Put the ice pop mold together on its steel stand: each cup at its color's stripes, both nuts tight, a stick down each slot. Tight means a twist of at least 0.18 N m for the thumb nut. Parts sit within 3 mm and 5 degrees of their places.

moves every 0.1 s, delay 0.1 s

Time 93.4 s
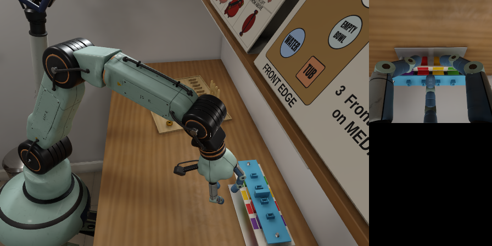C538 R528651371525597502539488591037t500473647i523513646m477513646e436579409

hold
hold
R496503511
R492505524
R488506536500499500500
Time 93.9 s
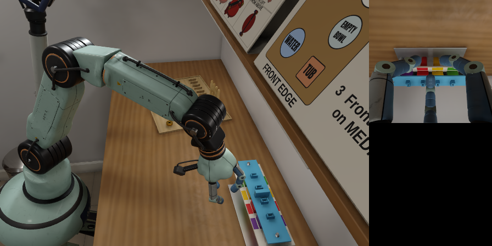C538 R527651373524597503539488591037t500473647i523513646m477513646e435578410

R484507544499496501500
R481509552497490502500
R480510556496483503500
R480510557495478503500
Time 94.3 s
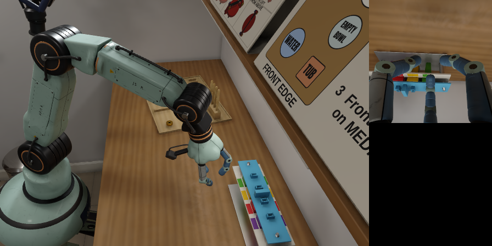C538 R519655395523597502529492595037t500473647i523513646m477513646e424573419

R480510556495475504500
R480510557495472504500
R480510557495471504500
R480510556496470505500
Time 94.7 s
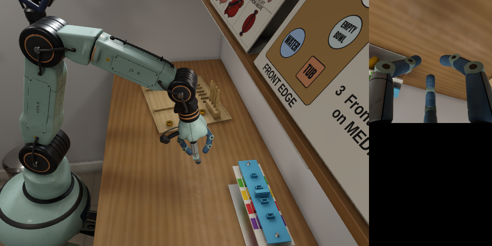C538 R511660420517599501490501599037t500473647i523513646m477513646e417570423

R480511557496469506500
R481510557497469505500
R481510557498470505500
R480511557498470505500
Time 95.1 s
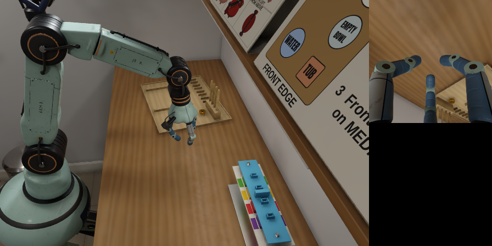C538 R502664445510600500446505584037t500473647i523513646m477513646e418571425

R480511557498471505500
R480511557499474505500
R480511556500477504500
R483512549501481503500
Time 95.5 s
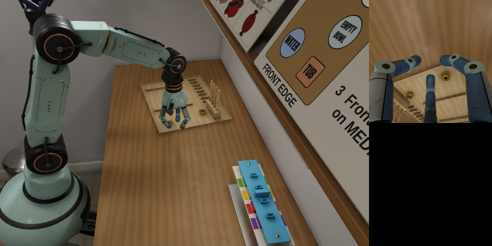C538 R494669467503600499419504559037t500473647i523513646m477513646e422572429

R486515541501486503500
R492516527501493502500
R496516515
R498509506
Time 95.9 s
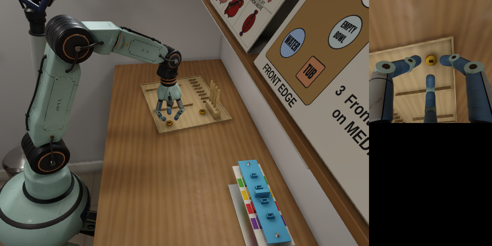C538 R488675486500600499408501540037t500473647i523513646m477513646e428576437

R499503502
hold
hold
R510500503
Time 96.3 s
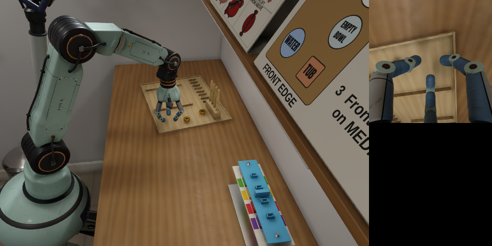C538 R487677487500600500408500540037t500473647i523513646m477513646e428576437

R520500507
R528501510
R531501511
R527500510
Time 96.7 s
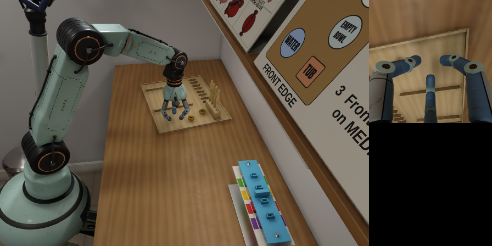C538 R497677490500600500408500540037t500473647i523513646m477513646e436581442

R520500508
R510500504
hold
hold
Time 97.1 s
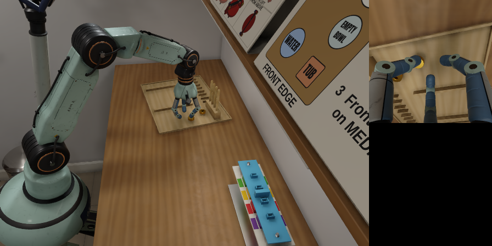C538 R504677493500600500408500540037t500473647i523513646m477513646e439584444

R500500500
R501500501
R507500503
R513500504
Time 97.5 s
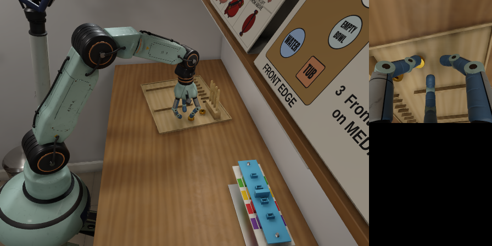C538 R504677493500600500408500540037t500473647i523513646m477513646e440584445

R514500505
R512500505
R507500503
hold
